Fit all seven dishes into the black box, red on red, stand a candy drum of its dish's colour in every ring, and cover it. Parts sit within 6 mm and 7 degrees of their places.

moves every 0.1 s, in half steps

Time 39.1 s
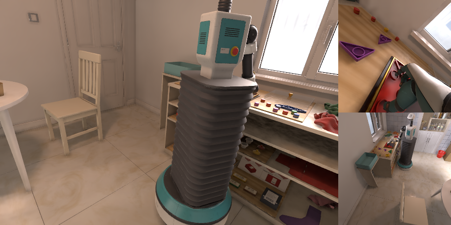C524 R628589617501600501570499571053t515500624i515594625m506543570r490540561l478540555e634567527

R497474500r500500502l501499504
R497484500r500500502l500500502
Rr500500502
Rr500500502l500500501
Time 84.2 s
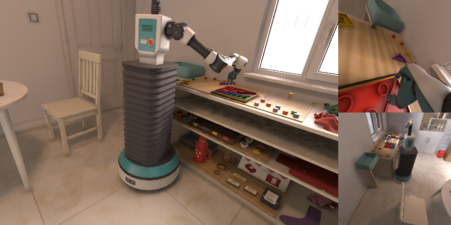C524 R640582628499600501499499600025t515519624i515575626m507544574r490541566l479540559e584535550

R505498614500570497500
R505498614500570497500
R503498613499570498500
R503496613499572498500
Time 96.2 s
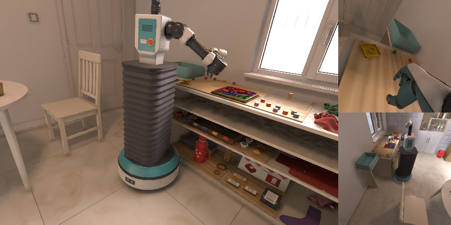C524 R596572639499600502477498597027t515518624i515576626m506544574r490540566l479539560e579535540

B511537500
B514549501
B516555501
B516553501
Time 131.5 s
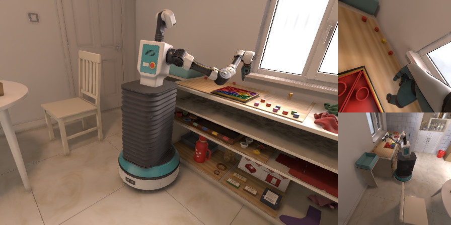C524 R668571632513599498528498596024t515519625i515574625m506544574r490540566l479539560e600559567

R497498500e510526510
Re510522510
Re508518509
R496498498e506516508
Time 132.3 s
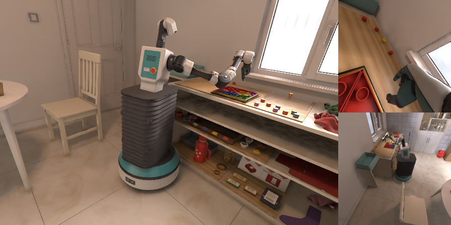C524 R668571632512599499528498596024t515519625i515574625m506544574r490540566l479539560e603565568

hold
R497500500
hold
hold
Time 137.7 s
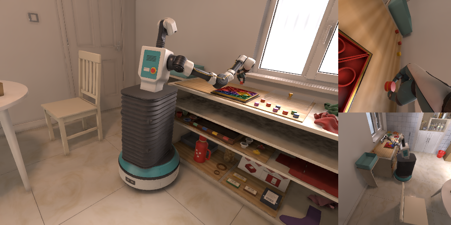C524 R674581643543587522456499590014t515527625i515567625m507545564r490541558l479541552e602568576

R496496352501460502500
R496498357501460502500
R495504376500464500500
R495510401500472500500
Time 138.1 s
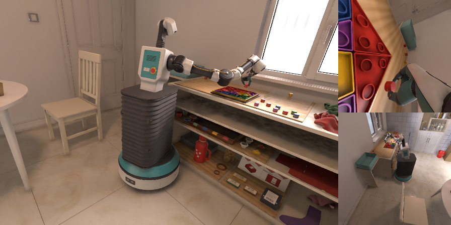C524 R673581617536587533435498576014t515527625i515567625m507545564r490541558l479541552e602557558

R494518435498482501500
R496520463
R494516487
R493508495500500500500
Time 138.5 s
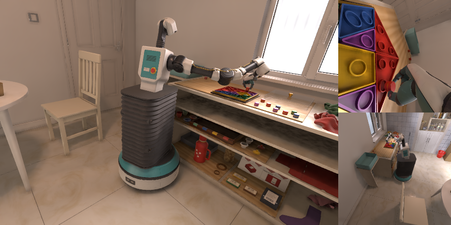C524 R673585609533588535429498570014t515527625i515567625m507545564r490541558l479541552e602555556

R493502498
hold
hold
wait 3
R492496499
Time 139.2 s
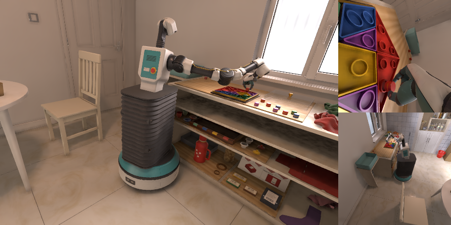C524 R673586609533588535429498570014t515527625i515567625m507545564r490541558l479541552e602555556

hold
hold
hold
Rt502509498r500501500
hold
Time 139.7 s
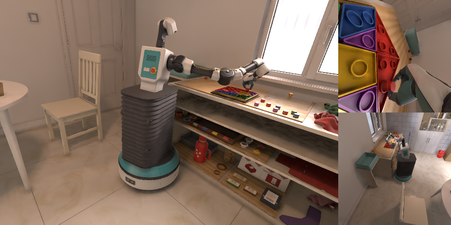C524 R673586609533588535429498570014t515527625i515567625m507545564r490542558l479541552e602555555

hold
hold
hold
R493498495
R492502493500498500500
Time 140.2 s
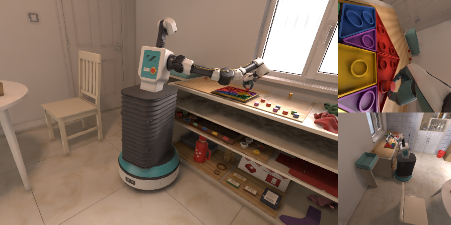C524 R673586609533588535429498570014t516527625i515567625m507545564r490542558l479541552e602555555

R493506495
R493510498
R494510499
R493508498
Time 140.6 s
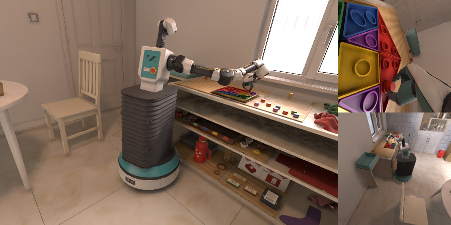C524 R673588608532588536428498570014t516527625i515567625m507545564r490542558l479541552e602555555

R493506498
hold
hold
hold
Rt500504499i500496499
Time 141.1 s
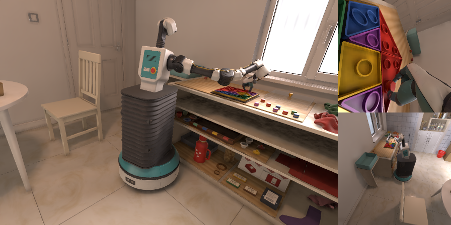C524 R673590608532588536428498570014t516527625i515567625m507545564r490542558l479541552e601555554

R494494499t501500500i500499500
Rt500498500i500502500
R494492499t500496500i500504500
R493480498t499492500i500507500m500499503r500500502l500500502
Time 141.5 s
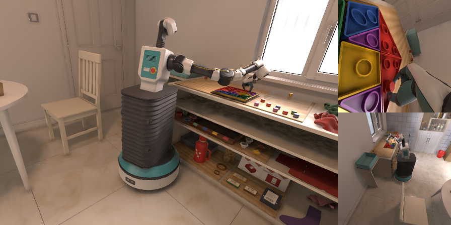C524 R673589608532588536428498570019t516524625i515571625m507545564r490542558l479541553e602556554

R494466499t499494500i500505500m500499505r500500503l500500503
R493442511500502500500i500502500m500500506r500499504l500499503
R489428532498506501500m500500506r500500503l500500503
R482428571495510504500m500500505r500500502l500500502
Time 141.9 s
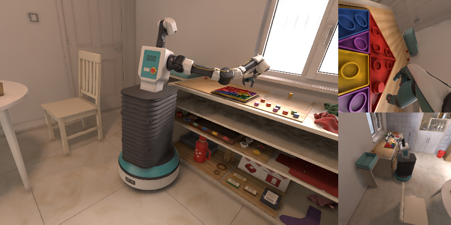C524 R672580611532588535429498571025t516519625i515574625m507544571r490541562l478540556e603555557

R476444604493512508500r500500502l500500502
R469466630490516510500
R467484634490518510500r500500502
R463492635490518510500r500500502l500499501
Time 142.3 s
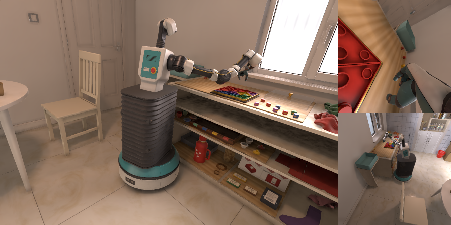C524 R667573636529592525438498578025t515519625i515574625m507544574r490542564l478540558e604561577

R457494632492518509500t500501500r500499501
R453494630492518509500r500499501
R448496629493518511500l501500501
R446496628493516511500
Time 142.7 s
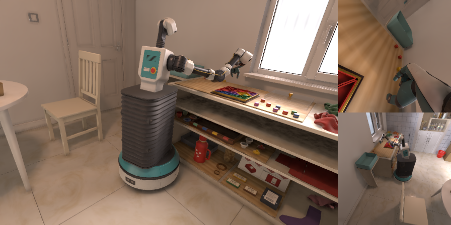C524 R658573661524595517448498585025t516519625i515574625m507544574r490541566l479539559e601564600

R442496626493516511500l501500501
R437496623494518512500
R433496621494518512500
R429496619494518512500
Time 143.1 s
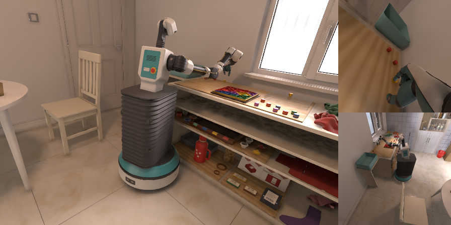C524 R648573682519598511457498590024t516519625i515574625m507544574r490540566l479539560e593562620

R425494617494518512500
R419496614494518512500
R417496610494518512500
R412496607497518513500
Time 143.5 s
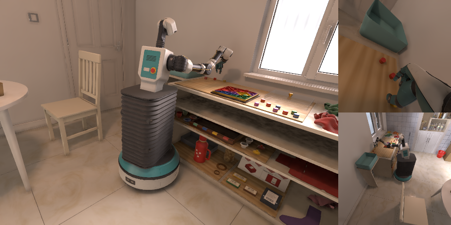C524 R631573708510599505470499595024t516519625i515574625m507544574r490540566l479539560e582557636

R411498603497518513500
R408510600497516513500
R412524591499514511500
R427544569499512508500
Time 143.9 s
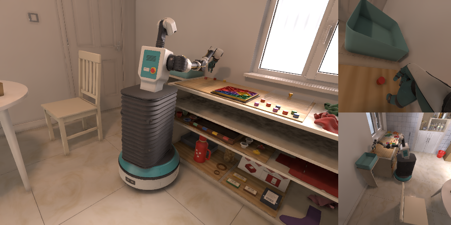C524 R614577727502600502480498598024t516519625i515574625m507544574r490540566l479539560e571552646

R450554546499510506500
R474550521
R486536508
R492522499
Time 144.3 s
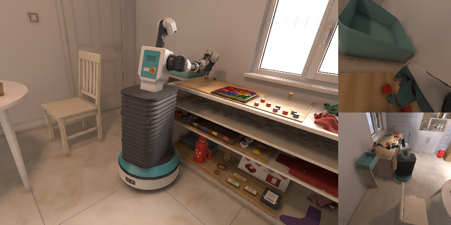C524 R609586731500600502483498599024t516519625i515574625m507544574r490540566l479539560e566557649

R495508497
hold
R497498497
hold
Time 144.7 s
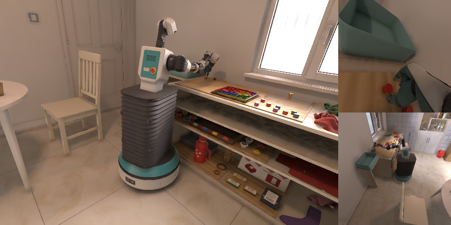C524 R609587731500600502483498599024t516519625i515574625m507544574r490540566l479539560e566558648

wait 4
R497496497
hold
R497496497
R497496497
hold
hold
R496506498
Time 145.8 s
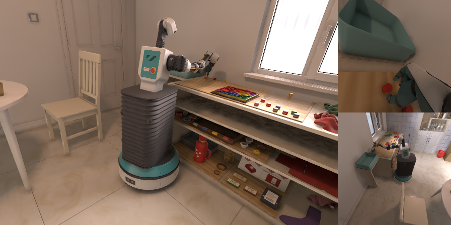C524 R610587731500600502483498599024t516519625i515574625m507544574r490540566l479539560e566558648

R496518498
R494526499
R494522499
R496514498
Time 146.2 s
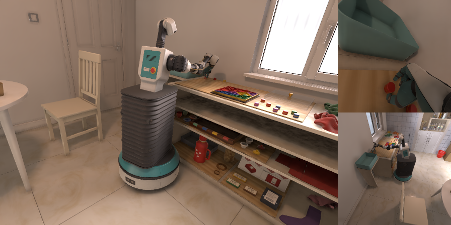C524 R610592731500600502483498599024t516519625i515574625m507544574r490540566l479539560e566560648

R497508497500500500500
R497502497
hold
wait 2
Rt499506500i500495500
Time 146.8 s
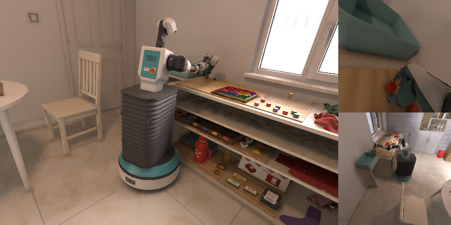C524 R610593731500600502483498599024t516519625i515574625m507544574r490540566l479539560e566561648

hold
Rt500506500i500495500
Rt500506500i500495500
Rt500505500i500495500
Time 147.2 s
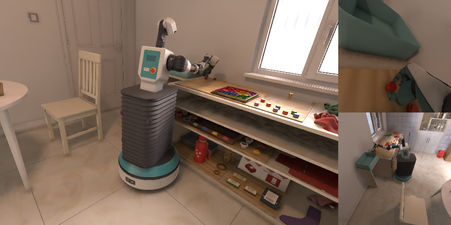C524 R610593731500600502483498599015t515526625i515569626m507544574r490540566l479539560e566561648

Rt500502499i500498499
Rt501506498i501494498m500500499r500500499l500500498
Rt501508498i501493498m500500497r500500497
R496484498l500500497
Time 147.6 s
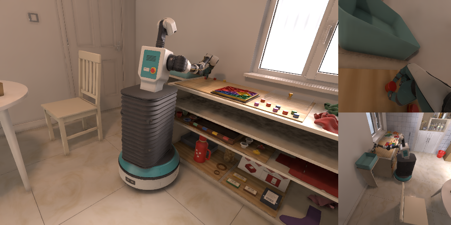C524 R610593731500600502483498599014t515527624i515568625m507544572r490540564l479539558e566561648

R495466497m500500497r500500497
R508446488500504500500m500500497r500500497l501500498
R531436472500508500500m500500497l501501498
R564442451500514500500m500500497r500500497l500500498
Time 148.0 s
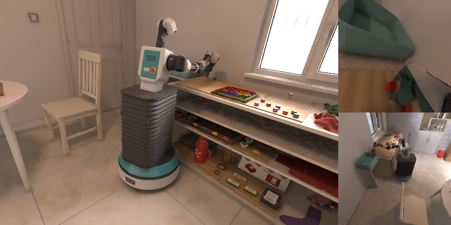C524 R612585730500600502485498599013t515527624i515568625m507544568r491540561l479540556e567557648

R584460429500518500500m500500497l500500498
R596480415500520500500
R594492406500518500500t500507498m500501498r499501499l500501498
R588496399500512500500
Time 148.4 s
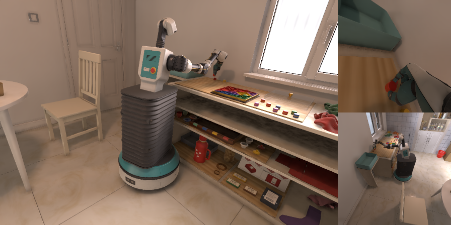C524 R630580715500600502498498600014t515527624i515568625m507544565r490540559l479540553e577559640

R579496390500508500500
R568496384500502500500r500501499
R557496380500494500500
R543496375500488500500
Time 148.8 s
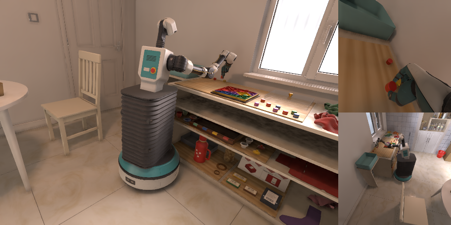C524 R644581693500600502499498600014t515528624i515568625m507545565r490542558l479541552e588565627

R531496370500482500500
R516496367500474500500
R505496363498468501500
R489496362498462501500
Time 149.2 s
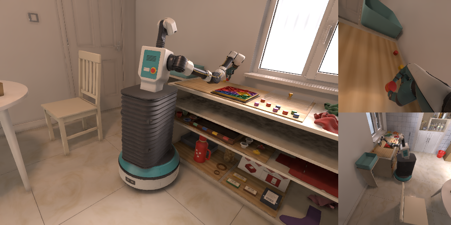C524 R649581671500600502487498599014t515528624i515568625m507545565r490542558l479541552e597570606

R478496364498458501500
R466498368500454500500
R459498369501452502500
R455502380500452503500
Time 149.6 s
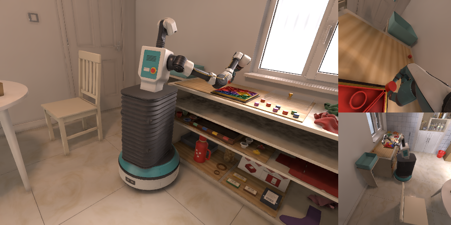C524 R644581642500600502456499590014t515528624i515568625m507545565r490542558l479541552e602570578

R455506400500458503500
R463514432500470503500
R477518462501482502500
R489518483501492502500
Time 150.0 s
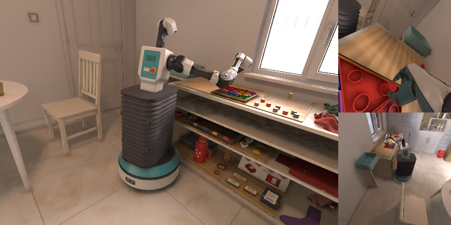C524 R637583627499600501437499578014t515528624i515568625m507545565r490542558l479541552e602562558

R495512494
R497506497
hold
hold
